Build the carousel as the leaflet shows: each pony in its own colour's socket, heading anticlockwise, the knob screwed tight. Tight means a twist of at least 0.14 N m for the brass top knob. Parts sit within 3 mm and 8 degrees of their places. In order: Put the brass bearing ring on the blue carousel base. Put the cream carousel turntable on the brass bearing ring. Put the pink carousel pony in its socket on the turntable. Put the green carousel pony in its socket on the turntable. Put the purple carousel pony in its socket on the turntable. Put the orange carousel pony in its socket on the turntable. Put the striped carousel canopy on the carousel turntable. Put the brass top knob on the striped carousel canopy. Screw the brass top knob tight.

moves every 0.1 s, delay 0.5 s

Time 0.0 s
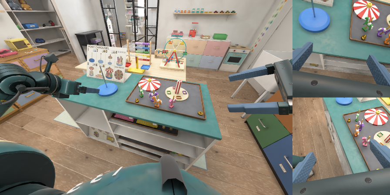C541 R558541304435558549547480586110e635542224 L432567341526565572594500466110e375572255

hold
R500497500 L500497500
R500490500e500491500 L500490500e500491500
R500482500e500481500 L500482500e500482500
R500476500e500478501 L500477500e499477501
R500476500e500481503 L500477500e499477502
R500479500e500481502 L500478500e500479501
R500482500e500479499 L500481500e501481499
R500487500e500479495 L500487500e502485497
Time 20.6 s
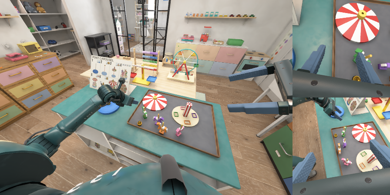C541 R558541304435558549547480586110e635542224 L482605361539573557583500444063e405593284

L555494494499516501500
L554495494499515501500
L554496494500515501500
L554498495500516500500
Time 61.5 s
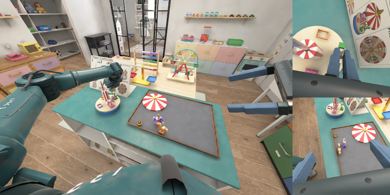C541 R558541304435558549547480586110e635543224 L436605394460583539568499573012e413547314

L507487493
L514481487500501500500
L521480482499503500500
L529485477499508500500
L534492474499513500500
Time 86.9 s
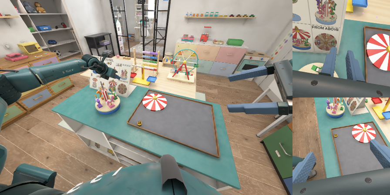C541 R558541304435558549547480586110e635543224 L454588398533574559587500451021e393541301

L548516479499503500500e522504511
L547518480499502501500e525506511
L546523483499502501500e530509512
L545527488499503501500
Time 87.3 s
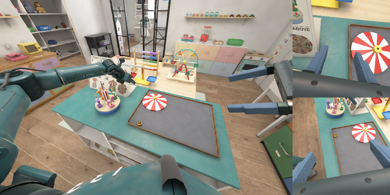C541 R558542304435558549547480586110e635543224 L476595395534575556585500448057e404543309

L538527497
L528526503
L517522505
L510515506
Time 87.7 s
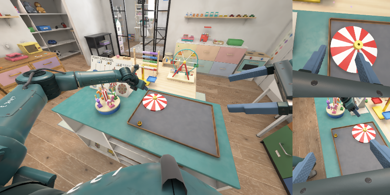C541 R558542304435558549547480586110e635543224 L497602386536576554583500445060e414545315

L504508504
L501503502
hold
hold
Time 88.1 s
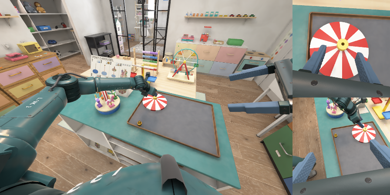C541 R558541304435558549547480586110e635543224 L511613385536577553582500443060e428551319

hold
L503505503
L505512506
L508519509
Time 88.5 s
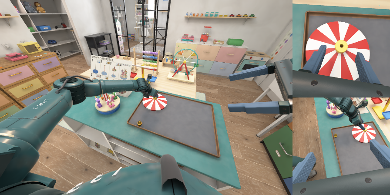C541 R558541304435558549547480586110e635543224 L513616387537576553582500443060e432553319

L509521512500500500487
L508518510
L505513507
L503507505
L502503503
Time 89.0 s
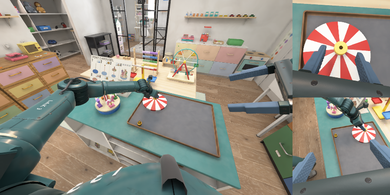C541 R558541304435558549547480586110e635543224 L515620388537577553582500443060e434555319

hold
L500500500
L500500500500500500474
hold
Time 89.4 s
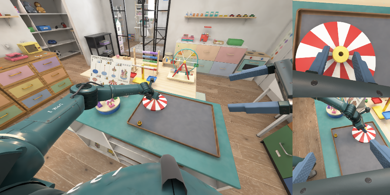C541 R558541304435558549547480586110e635543224 L518627392537577553582500443047e442560319

L500500500
hold
hold
hold
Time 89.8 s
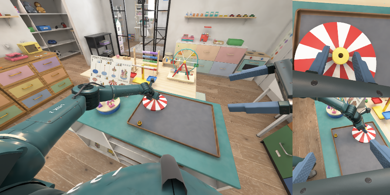C541 R558541304435558549547480586110e635543224 L518627393537577553582500443046e443560319

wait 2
L500492500
L500482499
L497466500500498500500
L491456499500496500500e485474505
L483451499500492499500e478470503
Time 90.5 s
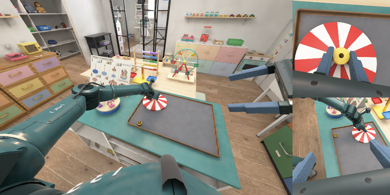C541 R558541304435558549547480586110e635543224 L518627393537577553582500443031e443560319

L474452498500487499500
L466455497500485500500
L461459496500485500500
L457463496500484500500
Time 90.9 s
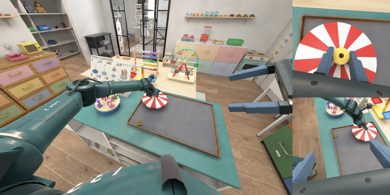C541 R558541304435558548547480586110e635543224 L517618393535577553583500444031e441556319

L454465496501484500500
L452467496501484500500
L451470495500484499500
L450472494500484499500e472486487
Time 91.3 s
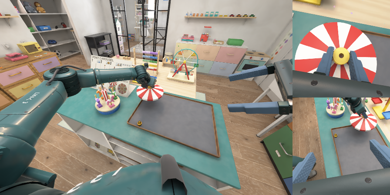C541 R558541304435558548547480586110e635543224 L505598392525577559592500461031e430545320

L449473494500485500500e472485485
L448474494500486500500
L448476494500489500500
L448478494500493500500
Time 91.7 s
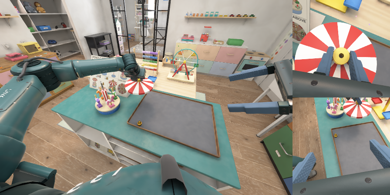C541 R558541304435558548547480586110e635543224 L485584390511576564599500483031e417537316

L448479494
L447482494
L449487494
L455496494
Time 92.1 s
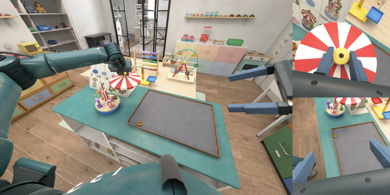C541 R558541304435558549547480586110e635543224 L463573387497576565600500504031e405532309

L464505495
L478511498e490503488
L490513499e495502494
L497509500e497501496
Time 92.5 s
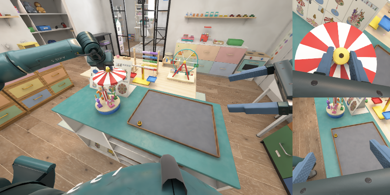C541 R558541304435558548547480586110e635543224 L441564384495576565600500508031e391531299

L499504499
L500501500
hold
L500500500
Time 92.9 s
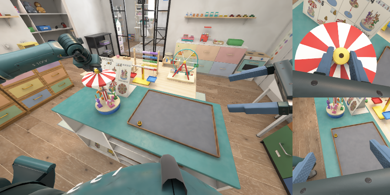C541 R558541304435558549547480586110e635543224 L428567383495576565600500508031e383533290

hold
hold
hold
L500502499
L500504499499500501500
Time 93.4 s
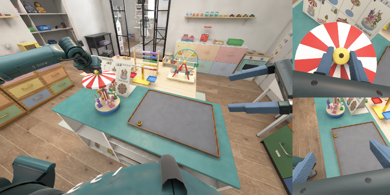C541 R558541304435558549547480586110e635543224 L427569383495576565600500508031e383533289

L500505500
L500505500
L500506500
L500506499
L500505499
L500507500
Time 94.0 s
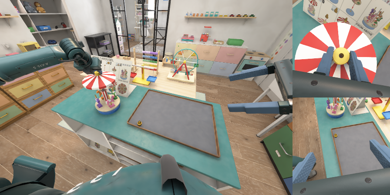C541 R558541304435558548547480586110e635543224 L427570382494576564600501508031e383534289

L500510500
L500512500
L500501501499500500500
hold
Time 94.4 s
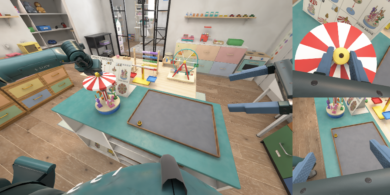C541 R558541304435558549547480586110e635543224 L427572383494576565600501508031e383534290

hold
L500500499
hold
hold
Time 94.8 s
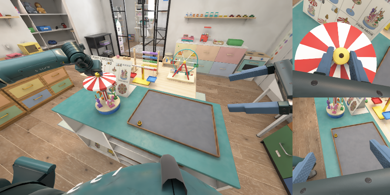C541 R558541304435558549547480586110e635543225 L427572383494575566600501508031e382535290

hold
L500499499499500499500
L500500501498500499500
L500500501497500499500
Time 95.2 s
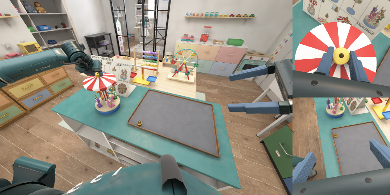C541 R558541304435558548547480586110e635543224 L427572383494576565600501508031e383535289

L500500501
L499500499
L499500498
L499499497
L500499497
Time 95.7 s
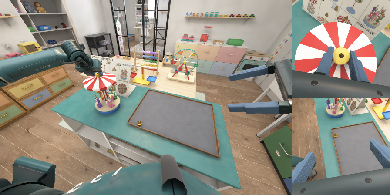C541 R558541304435558549547480586110e635543224 L427573383494577563600500508031e383535290

L501500497
L502500497
L503500498
L503500499
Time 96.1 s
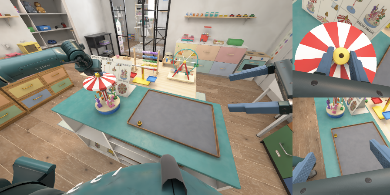C541 R558541304435558548547480586110e635543224 L427573383495577563600500508031e383535290

L503500500
L502500501
L501500501
L500500501
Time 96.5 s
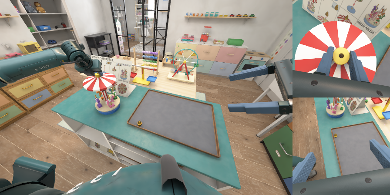C541 R558541304435558548547480586110e635543224 L427573382494577563600500509031e383535289

L500500501
L500502500
L500504499
L500505499
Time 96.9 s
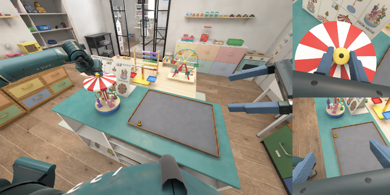C541 R558541304435558549547480586110e635543224 L428573383494578563600501509031e383534290

L500505499
L500503499
L500503499
hold
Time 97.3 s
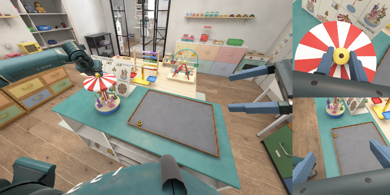C541 R558541304435558549547480586110e635543224 L427574383495578563600500508031e383535290

hold
L500502499
L499500500
L499499501
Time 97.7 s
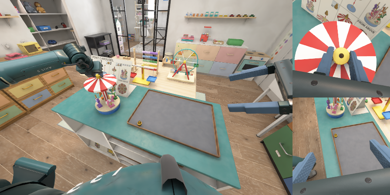C541 R558541304435558549547480586110e635543224 L427575383495577563600500508031e383535290

L498499500
L499498499
L499498498
L500498497
L501499497
L502499498
